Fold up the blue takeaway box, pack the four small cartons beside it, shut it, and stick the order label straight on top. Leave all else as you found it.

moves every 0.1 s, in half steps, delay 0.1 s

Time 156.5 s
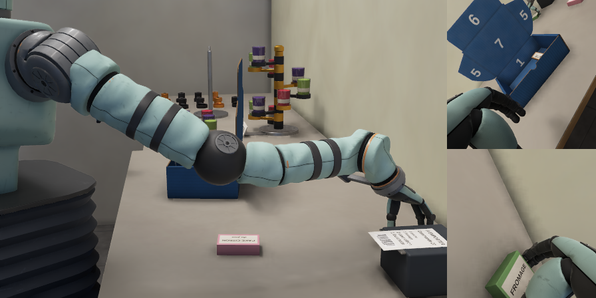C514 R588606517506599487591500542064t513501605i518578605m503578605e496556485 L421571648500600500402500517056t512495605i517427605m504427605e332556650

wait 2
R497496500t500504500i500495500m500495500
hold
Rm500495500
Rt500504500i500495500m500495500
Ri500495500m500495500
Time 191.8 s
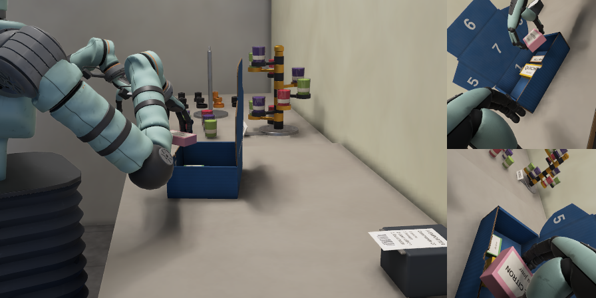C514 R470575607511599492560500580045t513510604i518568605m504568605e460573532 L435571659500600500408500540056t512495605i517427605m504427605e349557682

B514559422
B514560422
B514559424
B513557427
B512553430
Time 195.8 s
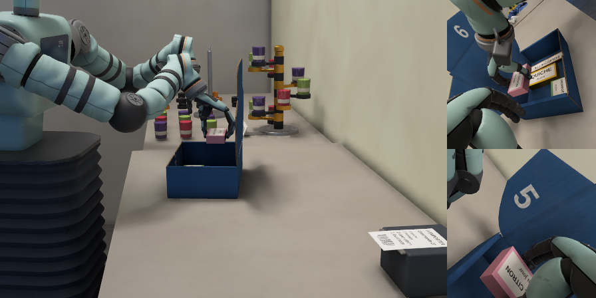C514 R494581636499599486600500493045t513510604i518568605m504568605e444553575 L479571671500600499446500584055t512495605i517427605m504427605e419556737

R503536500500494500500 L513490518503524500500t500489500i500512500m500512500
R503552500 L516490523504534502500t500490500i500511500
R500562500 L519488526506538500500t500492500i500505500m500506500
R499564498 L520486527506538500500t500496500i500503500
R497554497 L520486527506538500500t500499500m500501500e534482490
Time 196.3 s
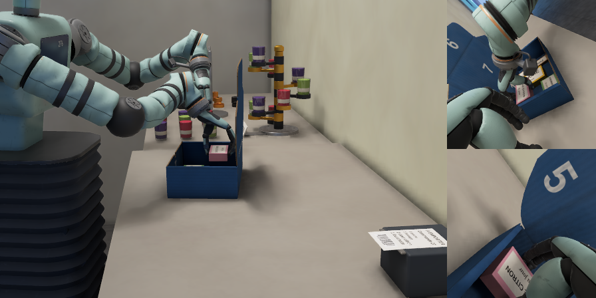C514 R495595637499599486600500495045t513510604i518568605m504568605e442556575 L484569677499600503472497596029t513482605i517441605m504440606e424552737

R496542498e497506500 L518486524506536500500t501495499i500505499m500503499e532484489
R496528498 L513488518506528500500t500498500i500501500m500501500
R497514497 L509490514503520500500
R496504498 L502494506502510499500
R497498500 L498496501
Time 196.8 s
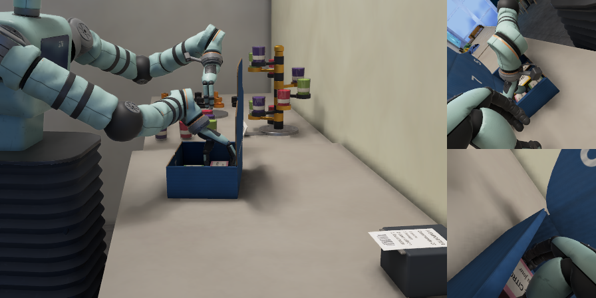C514 R495604636499599486600500495045t513510604i518568605m504568605e441558575 L488567683500600506499494600024t513479605i517443605m504442605e430547736

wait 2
Rt500505500i500498500m500498500
Rt500502500i500499500m500499500
Rt500499500i500501500m500501500
Rt500499500i500501500m500501500
Rt500498500i500502500m500502500
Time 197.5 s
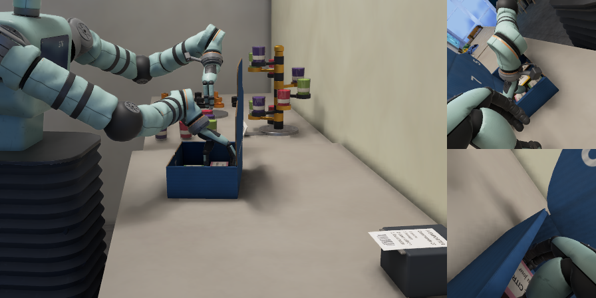C514 R495604637499599486600500496048t513509605i518569605m504569605e441558575 L488567683500600507499493600024t513479605i517442605m504442605e431547736

Rt500498500i500503500m500503500
Rt500495500i500505500m500505500
Rt500496500
hold
hold
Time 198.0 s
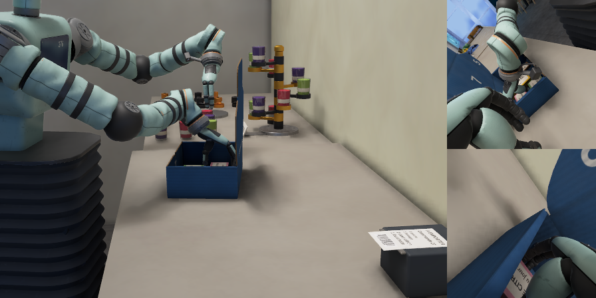C514 R495604637499599486600500496057t513505605i518574605m504574605e441558575 L488567683500600507499493600024t513479605i517442605m504442605e430547736

hold
hold
R497492497
R497480497
R497464500
R496442498
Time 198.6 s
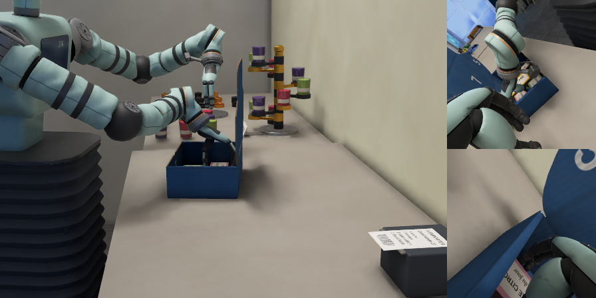C514 R495603636500599486600500496058t513504605i518574605m504575605e441558574 L488567683500600507499493600024t513479605i517442605m504442605e430547736

R493424498
R485418494e510484497
R474422488e506490492
R458436478e499504483
R446450470e501506473
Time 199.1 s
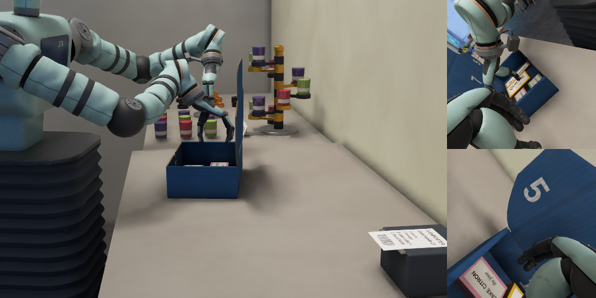C514 R491582635500599487600500496058t513504605i518575605m504575605e443555573 L488567683500600507499493600024t513479605i517442605m504442605e430547736

R451466473e505498472
R465480480e509490477
R481490490e508490488
hold
hold
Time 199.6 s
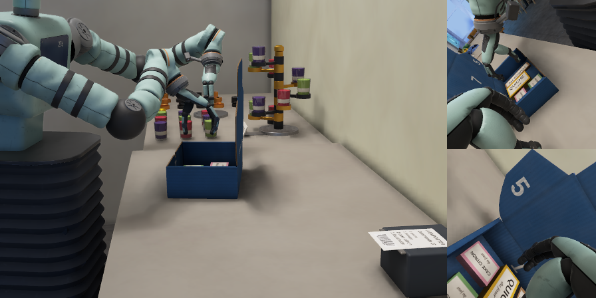C514 R483576630500599486600499496058t513504605i518575605m504575605e444555567 L488567683500600507499493600024t513479605i517442605m504442605e430547736

hold
R500494487500488500500t500503500i500496500m500497500e509484474 L502494496500506500500
R502490472500474503500t500508500i500491500m500492500e517470446 L505494493503512500500
R508486454497456505500t500512500i500487500m500488500e512474424 L512492490504518499500
R514484439495442507500t500511500i500487500m500488500 L518490487503526497500
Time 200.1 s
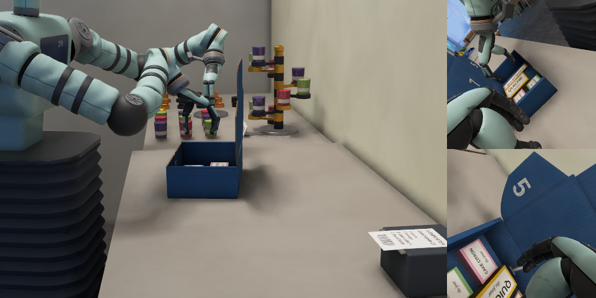C514 R483575626500599485600501509049t513508605i518569605m504570606e446552561 L489567683501600508505492600024t513479605i517442605m504442605e432546735

R514482433496434508500t500510500i500495500m500495500 L520490486503528497500
R514480433496432508500t500503500i500496500m500494500 L521490488503528497500
R513480434495432507500t500503500i500498500 L519488489503530497500
R512480433495432507500t500502499m500498499 L519488489503530497500
R513480432494432508500t501514497i500491498m500495498 L521488488504528499500
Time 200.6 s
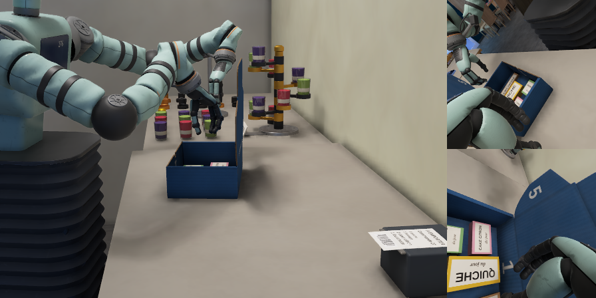C514 R488572610503598482579508561029t513518605i518560605m504560606e444548537 L495565680504599509529490595024t513479605i517442605m504442605e441542728

R513482432494432508500t500503500i500499500m500499500e484490459 L520488486504528499500
R513482432495432507500t501509498i500494499m500496499e488492471 L520488486503530497500
R513482432495432507500t499495501i500504501m500501501e495484478 L521488488503530497500
R514482433495432507500e503478487 L521490488503528497500
R516480435495432507500m500502501e510472497 L519490489505528496500
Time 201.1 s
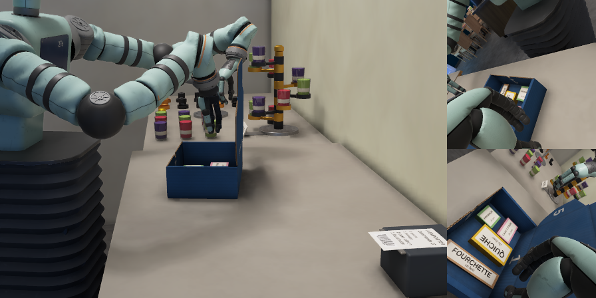C514 R492567590509598482520516597018t513525603i518555605m504556605e440545525 L502563677509599511556486581024t513479605i517442605m504442605e450537720

R517482433494432508500e517468504 L519490489505530496500e528470468
R518482435494432508500 L519488489503530497500e528462468
R520480436495432507500t500499500 L519488489503528497500e526464465
R523480437494432505500 L519488489503528497500e523466462
R524482438492432506500 L519488489503528497500e523468459
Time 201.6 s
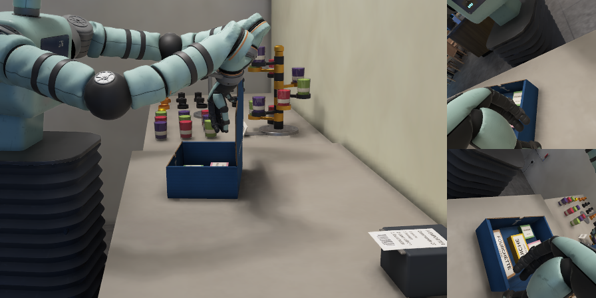C514 R499562572513598486456519588025t512521604i518558605m504558605e444535526 L509561674514598510576483562024t513479605i517442605m504442605e457528712

R523484444492436506500 L518490490503528497500e521470459
R519486458494452505500e524446535 L514492491503522497500e516476466
R512488471494468502500e518456527 L507492496502514499500
R504492483497484500500e510478518 L502494499
R499494496499494498500
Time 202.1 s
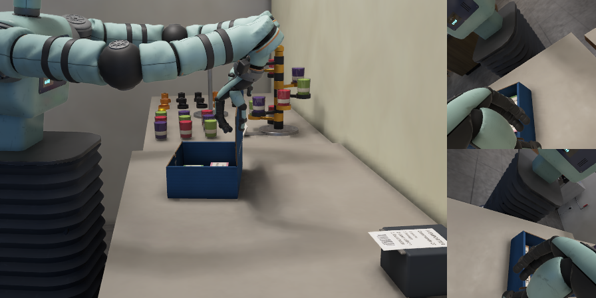C514 R505559560515598488421519559025t512521604i518558605m504558605e450522533 L513559672517598509587481546024t513479605i517442605m504442605e462521704

hold
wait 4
R496498501
hold
hold
hold
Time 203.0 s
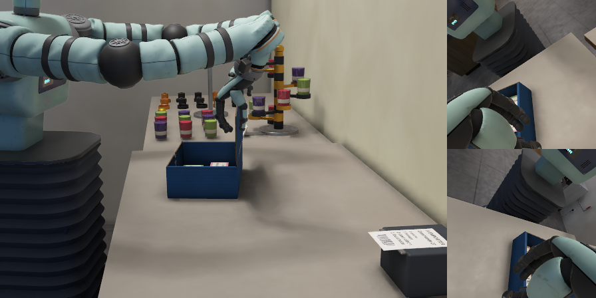C514 R505559560515598488421519558025t512521604i518558605m504558605e450521533 L513559672517598509587481546024t513479605i517442605m504442605e462521704

R495498507 L495498494502502499500
R496498514 L496498485
R496500527 L494500474499502498500e507494486
R498500538499500498500 L492500462499502498500
R500500547 L491500455
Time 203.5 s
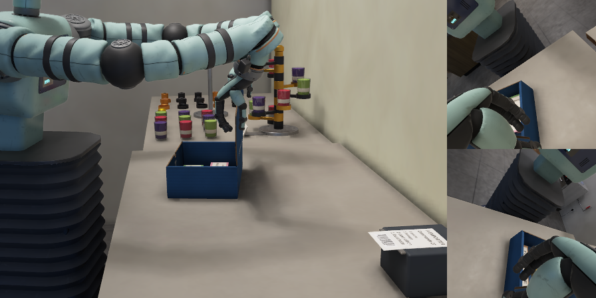C514 R505560565515598488421519558025t512521604i518558605m504558605e450522535 L513560667518598509587480544024t513479605i517442605m504442605e462520703

R500500550 L493500454
R499500540 L492500462
R498498525 L494498474
R497498513
L496496495
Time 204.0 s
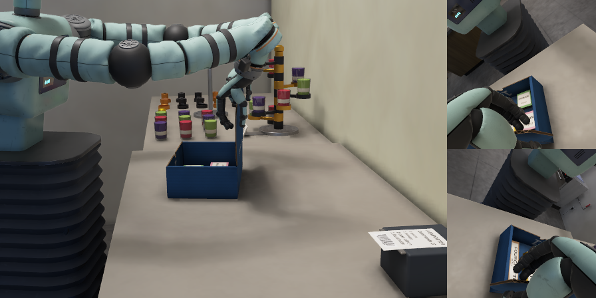C514 R505561575516598487421520558025t512521604i518558605m504558605e452522541 L512561658518598509588480544024t513479605i517442605m504442605e464521698

hold
hold
R496496501500510500500t500502500i500498500m500498500 L497498500502492499500t500499500i500501500m500501500
R497496503500524500500t501504500 L497498497502478499500t500494498i500504499m500502499
R495496504500538500500t501513497i500492498m500495498 L496496495500462500500t500498500i500502500m500502500
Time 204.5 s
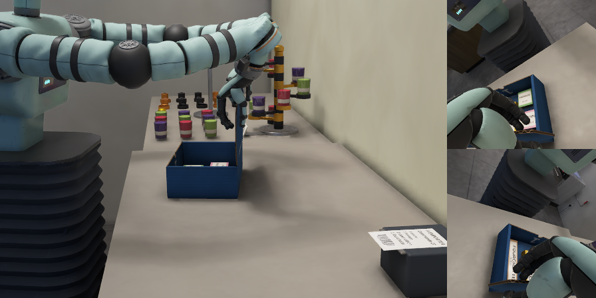C514 R505561575515598486424520562024t512521604i518557605m504557605e452523541 L512561657518598511585479548024t513479605i517443605m504443605e464521698

R494496505503550500500t500502500i500499500m500499500 L493496495498450501500t500494498i500503499m500502499
R490496506506556500500t501509498i500494499m500496499 L488496495495444504500t501491498i500505499m500503499
R485496504508556504500t500495501i500503501m500501501 L483494496491442505500t500501500i500499500m499500500
R481496505512556505500t501496501 L481494495490442506500t500503501i500498501
R481494508515558506500m499501500 L481494495487442506500
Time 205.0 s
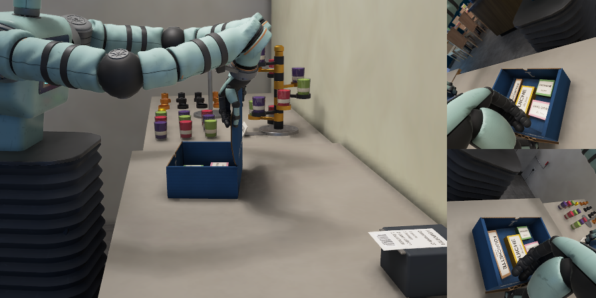C514 R503560577506599485462516591018t511524604i518553605m504555605e449526532 L509560656509599514552484584018t512476604i517447605m504444605e461523706

R481494508515558503500t503498501 L479494494485442504500
R481494508516556500500 L478494492485442504500t504500500
R481494511516556500500t504502500 L479494491484444503500t505498500m500502500
R482494513517558499500t505503500 L480494488483444501500t506497500
R484494516516558497500m499498499 L481494487483442499500
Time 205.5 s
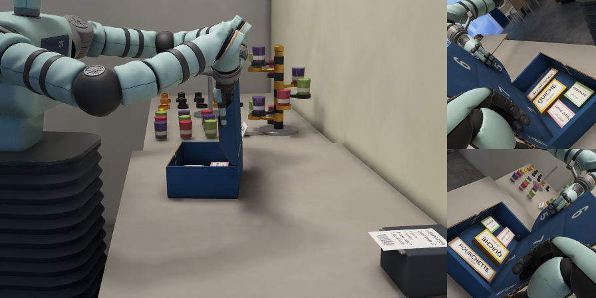C514 R498560580499600498515502599025t510519605i518556605m504557606e440532519 L504560654500600503502497600024t510480605i517444606m504443606e453527720

R486494517516556494500t506505499e468524472 L483494486485442497500t506496500
R487494519515556493500e471524478 L485494482483442496500t506495500m500502499
R488496520514556491500t506506499m500497499 L486494480485442494500
R491496521511558491500t505506499 L487494482486442493500t505494499m499502498
R493496519511556491500t501506499i500499500 L489496481489444491500e491508508
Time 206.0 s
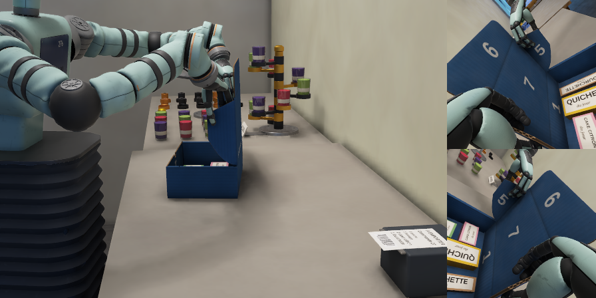C514 R496559585507599509559489580024t513520605i518556605m503557606e432537510 L501559649505599491454510588023t513479605i517444606m504444606e444528731

R490498519508552488500t499508498i500496499 L486500480491448489500m499503499
R484504518506546482500t499511497i500494498m501495498 L482502484491454484500t503495499m500503499
R469512513502530472500t501509498i500495499 L468512490492470472500t502496499m500504499
R455520509500514463500t502507499 L453522497493486464500
R450530506498504457500t503504500 L447530502495496457500m500504498
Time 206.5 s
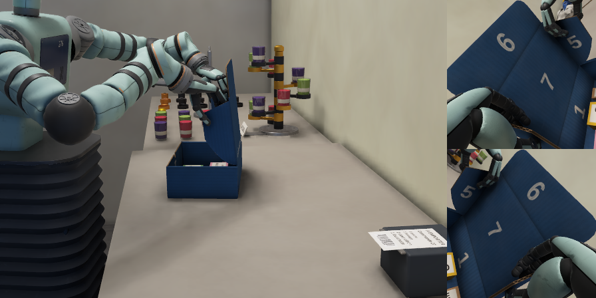C514 R491561590530595509583469547015t511526604i518550604m504556605e429543510 L496561645528595487425530559019t514476604i517444606m503443605e440533733

R450538503495502454500i500501500m499497499 L449538504495498454500t501498499m501504498
R453544503495502454500t503501500i500502501m499497500 L454544505495498454500
R457548502495500454500t503500500i500503501m499498500 L459548503497500456500t501499500
R465552498494498455500 L464552504498502454500m500504499
R470554499492496460500t503500500i500502500 L471552506501504457500t501500500
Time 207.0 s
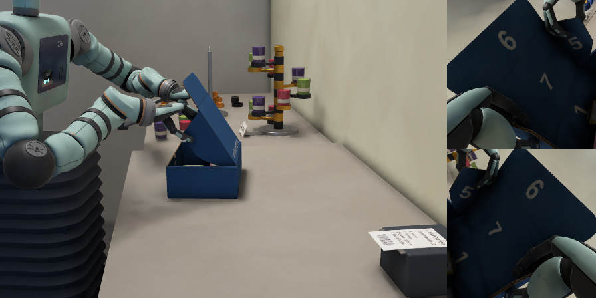C514 R481570591564577507566441547017t511525604i518552605m503557606e409564509 L485570646561577484442558557018t513475604i517444606m504444604e422555737

R477544498491494468500t503500500 L478544505504504468500e434546496
R487532497492496478500 L488532505505504478500m500503500e458526496
R495518497495498488500t502500500i500501500 L494518502503502487500e479514497
Lm500502500e493506498
Lm499501500
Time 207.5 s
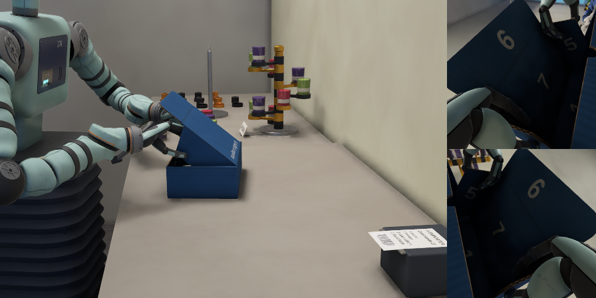C514 R476579591581558506547429553019t511524604i518554605m503556605e394573510 L480579646580558482462571559019t512476604i517444606m504446605e406566736

Lt503500501
Rt502500500m500499500
R500500500494496502500t501500500
R497500500488490502500t500499500m500501500 Lm500501500
R489500499483480504500i500502500
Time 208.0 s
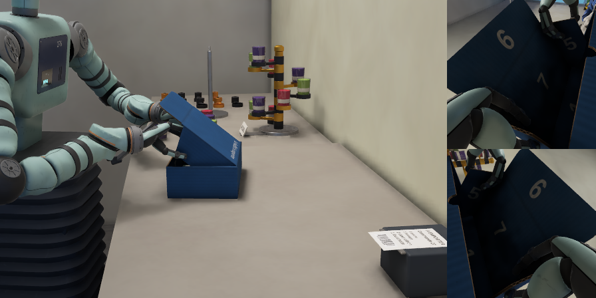C514 R476579590581559506546431556019t510524604i518554605m503556606e395572509 L480579647579558482462571560020t512477605i517444606m503445605e406566736

R477498498480468507500t500497500i500503500m500503500 Lm500500499
R459492498486458512500t501497500i500504500m500503500
R446486498494452518500t501492500i500508500m500508500
R442480494500454521500t502487501i500513501m500512500 Lt503499499
R447472487503462526500t502483500i500517500m500516499
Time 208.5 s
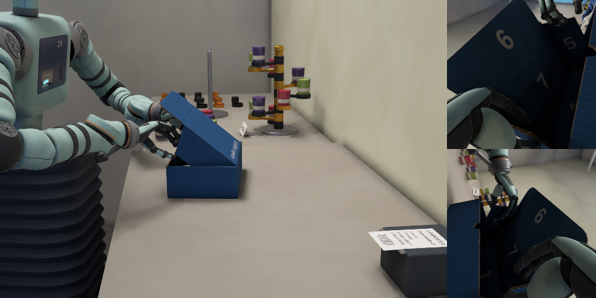C514 R468579591572566522530442576027t511520604i518559605m503560606e399553496 L481579647579558482462571560020t512477605i517444606m503445605e406566736

R468456472504484533500t501481500i500519500m500518500 Lm500500501
R491444458502508537500t501481499i500519499m500518500
R499448462501518533500t500484499i500515499m500515500 Lt504500500
R503456469501518526500 Lm500501500
R508460475501518523500e486478496 Lt503500500
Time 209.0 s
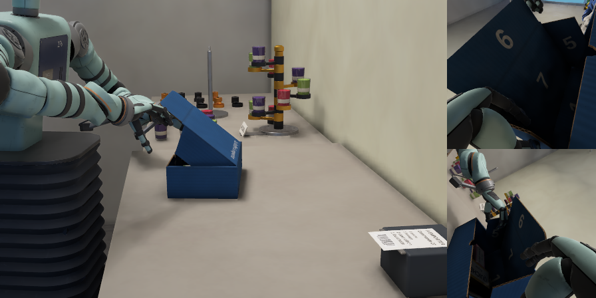C514 R460569583548583530540449577079t513494604i518586605m503585606e400524488 L481579647579558482462571560020t513477604i517444606m503444606e406566736

R511462488501518523500e479562500
R506464508501520526500e498640520
R504466520502520530500e532644541 Lm500502499
R507464539501522533500e579582554
R513462565500528537500e628516565 Lt502500501
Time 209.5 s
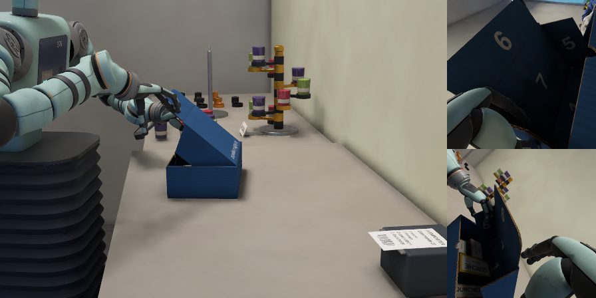C514 R463558582529593523566464566081t512490603i518589604m503589605e400541492 L481579646579558482461570560020t514477604i517444606m503444605e406566736

R517468582499532540500 Lt501499501
R518480587498532541500
R516490588499532543500 Lt501499500
R515496589501532541500
R515500589499532540500
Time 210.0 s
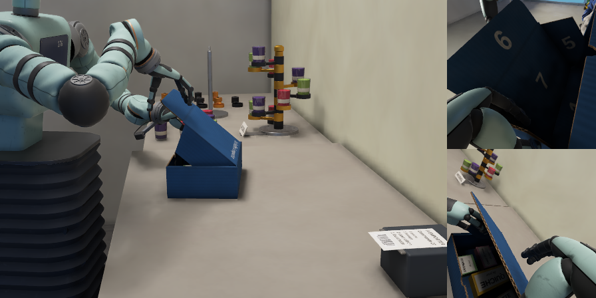C514 R466554605496598518590496542081t512490603i518589604m503589605e435536514 L481580647579558482461570560021t513478605i517444606m503444605e406566736

R515502587501532538500
R513502575501528536500e544476583 Lt501498500
R509502555502522527500 Lt501498499m500502499
R504500530502514514500
R501498510501506504500 Lt501498499
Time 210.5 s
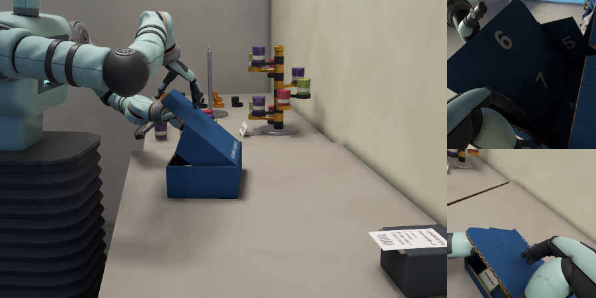C514 R469555625470593521595526519081t512490603i518589604m503589605e451526538 L481580647579558482461571559021t513477605i517444606m504444605e406566736

hold
Lt501498500m500503500
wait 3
Lm500503499
hold
hold
R497502497 Lt502503500i500495500m500498499
R496508498 L499498498503502500500t502508500i500492500m499493499
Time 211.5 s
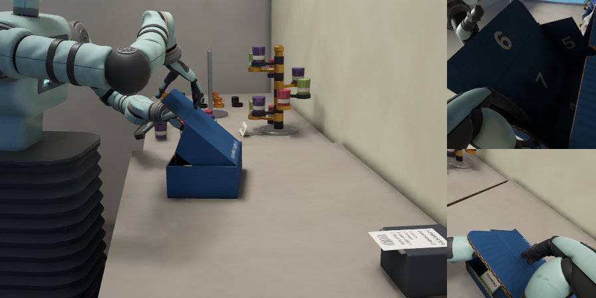C514 R469555626470593522595527518081t512490603i518589604m503589605e451526539 L481579647579558482462571560020t512477604i517444606m504444606e406566736

R494510500 L497498500508506501500t502509500m499492499
R492510499 L493498501514514498500t502508500m500493500
R493506498 L483498501518524500500t501506500
R496502498 L471494503519534505500t500501500m501499501
L458490506513544513500t499499500
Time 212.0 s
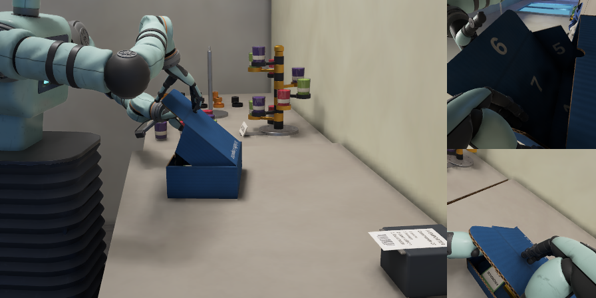C514 R469557626470593522595526518081t512490603i518589604m503590605e451528539 L479580647577560480468564570038t514487605i517436606m503436605e409559740

L445488509507548518500
L445486515504542523500t499498500
L454486526503530529500
R496500498 L474490543505506535500
R493504498502500499500 L493496560511482541500
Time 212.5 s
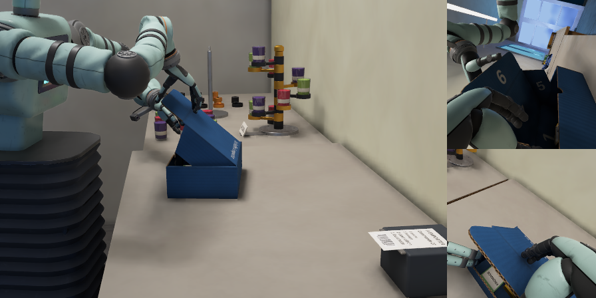C514 R469558626470593522595526518081t512490603i518589604m503590605e451528539 L466578651554574460486555583037t513485605i517436606m504436606e409535750

R489512499502500496500 L507498567515468542500
R484516500500500494500 L517496567518464540500
R482518500499500493500 L540496550519476531500
R482520500499500493500 L562494527518492524500
R483520501499500493500m500498501e498510501 L582488504517506514500e573464465
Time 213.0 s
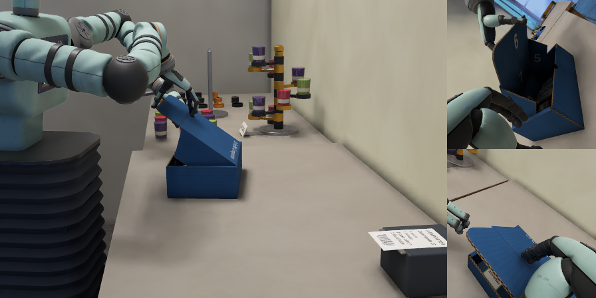C514 R466561626475594522596522518081t512490603i518589604m503591605e450530538 L469578668531593481451533581036t513485605i517436606m504436606e413509750

R484518500500500494500e496522501 L592486485516516507500e589464451
R486518499500500494500 L590490477515518506500e595452436
R486518499500500494500m501498501 L586494478515516503500e580482446
R486518499499500496500 L585498473515518503500e569520452
R484520500499500493500 L584510463514520504500
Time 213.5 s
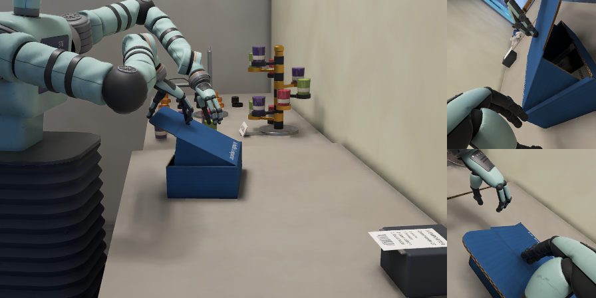C514 R463566626481596522597516517081t512490603i518589604m503590605e449535539 L491577667521597491457518589036t513485605i517436606m504436606e434500738

R487522500499500493500m500497500 L591522455515522503500
R489518499499500493500 L593526448517522504500
R489514499500500494500 L582528442517522504500
R492508499 L554532431517522504500
L523538418517522504500e551536399
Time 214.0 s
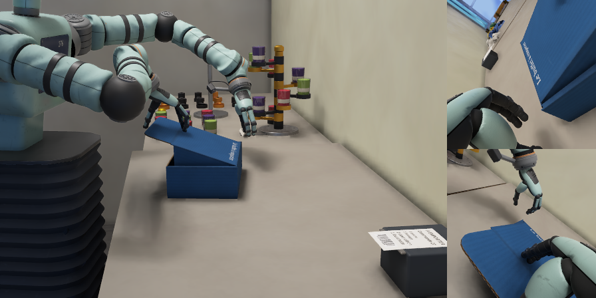C514 R461572626488597522598509517081t512490603i518589604m504590605e448540539 L518584655515599502478501598036t513485605i517436606m504436606e455513718

L497542409518522503500e541526400
L480544402518522503500e532526398
Rm499496501 L472536398515520503500e521524401
L471528407514518504500e514524405
L475520430513514503500e507520424
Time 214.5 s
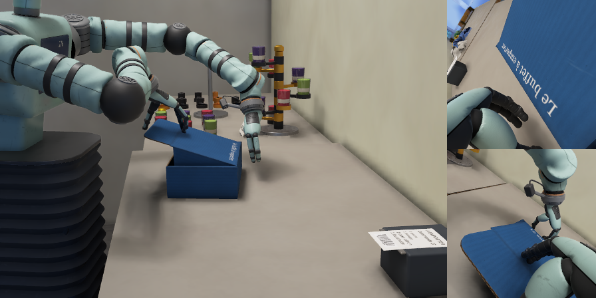C514 R460573626488597522598509517081t512490603i518589604m504590605e448540539 L518595630512598515499485599036t513485605i517436606m504436606e465521692

L483510454508510501500e502512449
L490502479
hold
hold
hold
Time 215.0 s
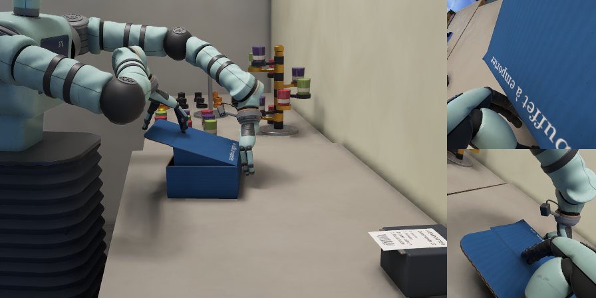C514 R460573626488597522598508517081t512490603i518589604m504589605e448540539 L515599619512597521507478597036t513485605i517436606m504436606e466523680

hold
R500500500 L496496501
R503502500499500498500m500498500
R507504499 L493496501
R512506498500500497500m499500500 L490498501
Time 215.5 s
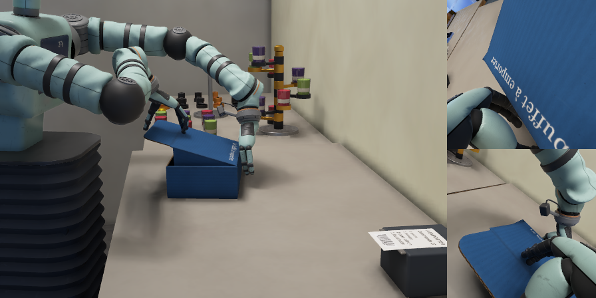C514 R461573626489597521598508517081t512490603i518589604m503587606e448540539 L515599619512597520507479597036t513485605i517436606m504436606e466523681

R513504500499500490500m499501500 L493498501
R510504499499500483500m499502500 L496496501498502501500
R510500499498500470500m500502500
R512496498497500459500m501502500
R512498498496502451500t498506502 Li501500500
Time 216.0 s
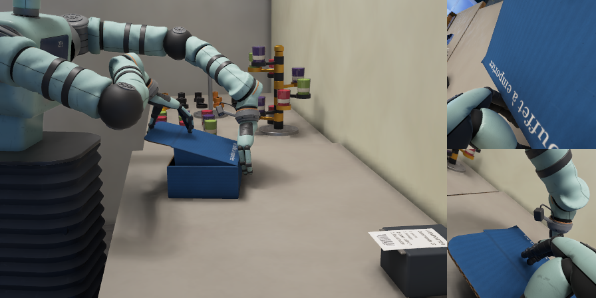C514 R464575626502598521598495517081t514484601i518589604m503589605e447543539 L514598620512597520508479598036t513485605i517436606m504436606e466523682

R514500498495502447500t496509503
R522502498496500451500t494512504
R529504497497500459500t491516505e499500496
R536506496497500469500t487520507
R540510495498498476500t485523508 L489498499499506496500i502502500
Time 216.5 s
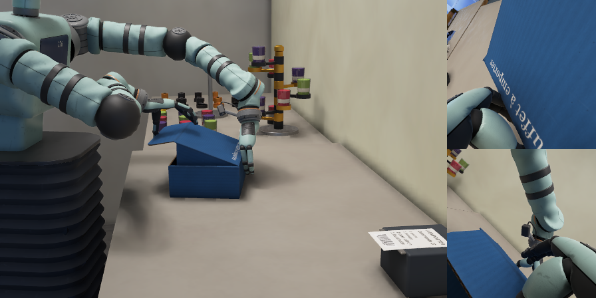C514 R470575626544588517587454517081t521480599i518589604m504590606e445549541 L515598620510597520506479598037t513485605i516435605m504436606e466523680

R535512495t488519505 Li503502500
R530512496t491515503
R526512497500500503500t492512502 L493498501
R523508496501500510500i500496501m500499500e509474495 Li501501499
R513500497501500520500t495507501i500496502e509468492
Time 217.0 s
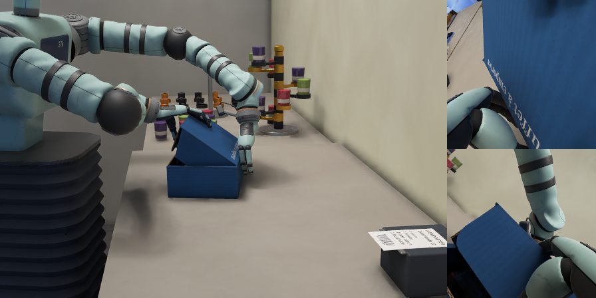C514 R478578625549586517584449518081t511495605i518592603m504591605e446546540 L514598620511597520507479598036t513485605i519437605m504436606e466522681

R504492499502500530500t496505500i500495502m500498500e511466491
R499486498502498537500t497502500
R499484498502498543500t498501500i499493503m500496501 Li500499501
R497486500502500537500t500501500i499492503
R497488500502500524500t501501500m499496501
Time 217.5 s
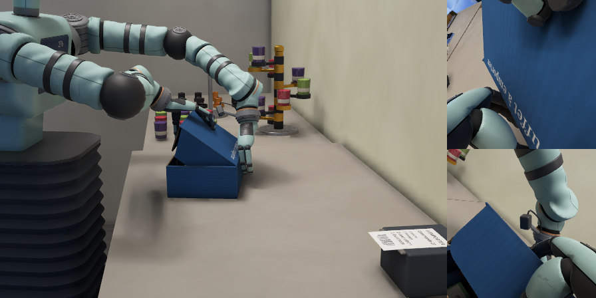C514 R479576625522596519595475517081t508494604i518591604m504591605e448538538 L514598619511597520507479598036t513485605i518437605m504436606e466522681

R497492500500500513500t501501500i499494502m499496501
Rt502501500
Rt502501500
Li499501500
Rt502503501
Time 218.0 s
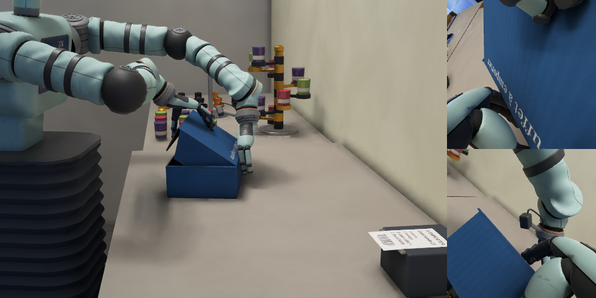C514 R478575625514597519597483517081t511490603i518588605m503589605e449535538 L514598619512597520507479598037t513485605i518436606m504436606e466522682

Rt502504501m500498500
Ri499497501
hold
Rt501505501
Ri500498501
hold
